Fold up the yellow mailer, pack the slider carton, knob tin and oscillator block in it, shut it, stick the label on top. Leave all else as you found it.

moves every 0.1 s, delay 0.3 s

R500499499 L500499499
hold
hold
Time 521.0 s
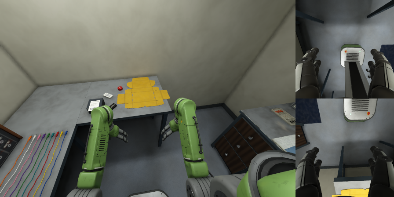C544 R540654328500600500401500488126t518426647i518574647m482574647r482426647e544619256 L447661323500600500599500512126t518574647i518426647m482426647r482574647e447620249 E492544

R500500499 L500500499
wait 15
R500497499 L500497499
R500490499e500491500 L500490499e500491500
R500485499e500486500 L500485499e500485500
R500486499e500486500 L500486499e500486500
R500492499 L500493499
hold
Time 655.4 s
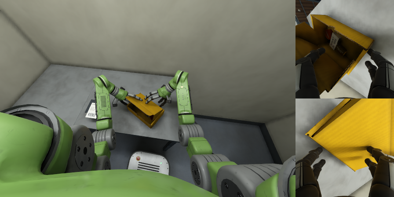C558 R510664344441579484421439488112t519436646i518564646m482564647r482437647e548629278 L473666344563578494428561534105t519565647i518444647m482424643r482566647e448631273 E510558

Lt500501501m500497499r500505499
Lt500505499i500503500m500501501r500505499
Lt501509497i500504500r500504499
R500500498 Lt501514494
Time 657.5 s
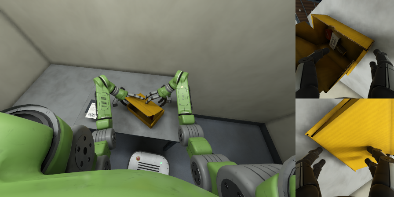C558 R509664343441579484421439488112t519436646i518564646m482564647r482437647e548629277 L473666344563578493428561533111t519580644i518453647m482397628r482578645e448631273 E510558

L487500514503512497500
L488499513503509494500
L489498509502504494500
L486494503503501499500
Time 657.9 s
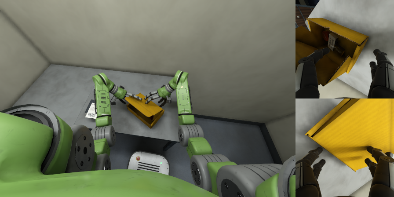C558 R509664343441579484421439488112t519436646i518564647m482564647r482437647e548629277 L469666347561579490432558544111t519580644i518453647m482397628r482578645e446629278 E510558

Ri500497501 L484490499504500504500
L484488499502501504500
L486489502499502503500
L486493507
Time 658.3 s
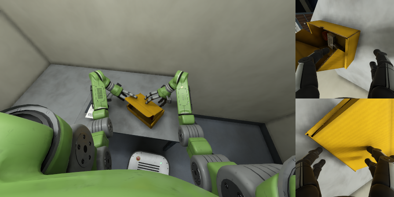C558 R509664343441579484421439488112t519436646i518564647m482564647r482437647e548629277 L464665351565575488440560552111t519580644i518453647m482397628r482578645e443625284 E510558

L485497511
L482498514
L480497515
L480493516
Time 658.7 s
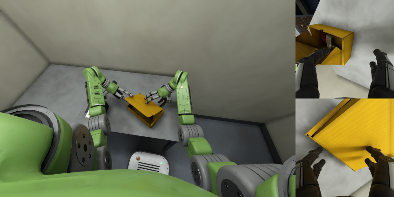C558 R509664343441579484421440488111t519436646i518563647m482564647r482437647e548629277 L457661353561578487438557554111t519580644i518453647m482397628r482578645e441620287 E510558

Ri500498500 L481488516
L484478513
Re500501501 L488469510e492470513
Re500502501 L492469506e495469509
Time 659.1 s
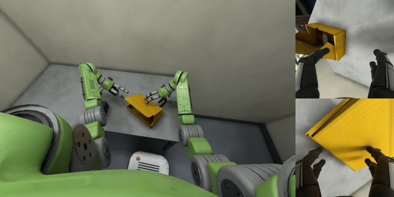C558 R509664343441579484421440488111t519436646i518563647m482564647r482437647e548629277 L450660359561578487438558554111t519580644i518453647m482397628r482578645e436615295 E510558

Re500502501 L496475503e497475505
Ri500499500 L499487500e499487503
Re500500501 L500495499e499495502
hold
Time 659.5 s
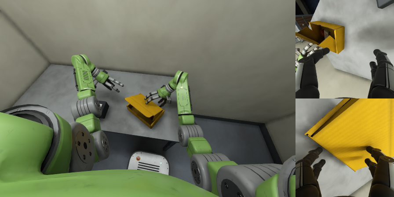C558 R509665343441579484421440488111t519436646i518563647m482564647r482437647e548630277 L443649365561578487438557554111t519580644i518453647m482397628r482578645e433604301 E510558

hold
hold
Ri500500501
L502499498
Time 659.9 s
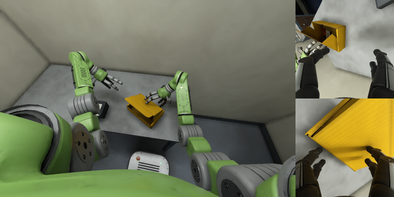C558 R509665343442580484421440488111t519436646i518563646m482564647r482437647e548631277 L442646365561578487438557554111t519580644i518453647m482397628r482578645e432600301 E510558

hold
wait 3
R501500499 B500501500
R502500499i500501499 B500502499
R502500499500499500500 B500503498
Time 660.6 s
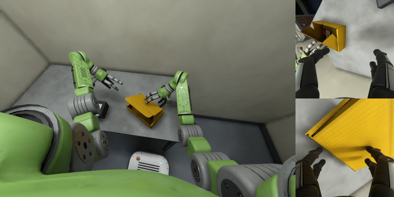C558 R509665343441579484421440488111t519436646i518563647m482564647r482437647e548630277 L443646365561578487438557554111t519580644i518453647m482397628r482578645e432600301 E510558

R503500499 B499505497
R504499499 B499506497
R504499498 B499506497
R504499498501499500500 B499507496
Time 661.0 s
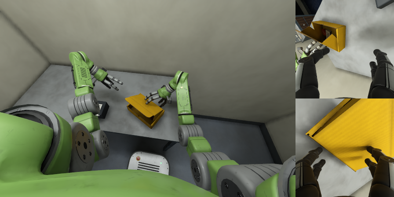C558 R510665343441579484421439488112t519436646i518564647m482564647r482437647e548630277 L443646365561578487438557554111t519580644i518453647m482397628r482578645e432600301 E510558

R505500498 B499508495
R506500499500499500500 B499509495
R506500499500498500500i500499501 B499510495
R506499499 B499512494
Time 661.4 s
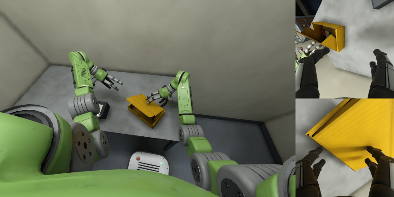C558 R512665343441579483422439487112t519436646i518564646m482564647r482437647e549630277 L443646365561578487438557554111t519580644i518453647m482397628r482578645e433600301 E510558

R507499499500499499500i500498501 B499512493
R507500499500499499500 B499512493
R507500499500498500500 B498513493
R509499499 B498514493
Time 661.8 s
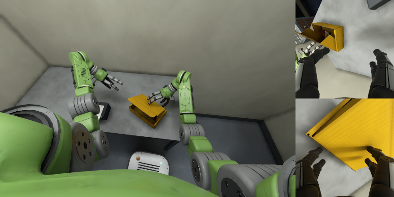C558 R514665343442579482422439485112t519436646i518564647m482564647r482437647e550630278 L442646365561578487438557554111t519580644i518453647m482397628r482578645e433600301 E510558

R509499498501498500500 B499515492
R508500498i500498500 B499515492
R509500500500498499500 B498516491
R509500500500498499500 B498516491
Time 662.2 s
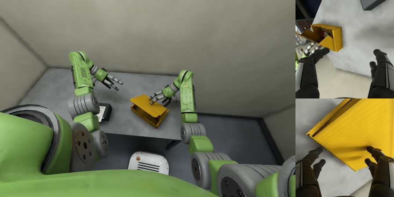C558 R517665343442579481422439484112t519436646i518564647m482564647r482437647e550628279 L442646365561578487438557554111t519580644i518453647m482397628r482578645e432600301 E510558

R509499499500498500500 B498516491
R510500499 B498516491
R510499499501498500500 B498517491
R510499499 B498517491
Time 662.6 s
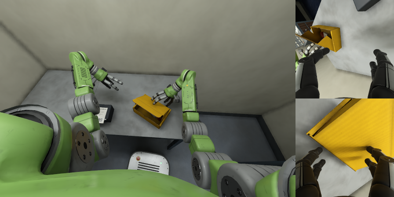C558 R522665343443579479423439481111t519436646i518563646m482564647r482437647e552627280 L443646365561578487438557554111t519580644i518453647m482397628r482578645e433600301 E510558

R509499500500498499500 B498517491
R509500500500498499500 B499516491
R510500499500498500500 B499517491
R510499500 B498517491
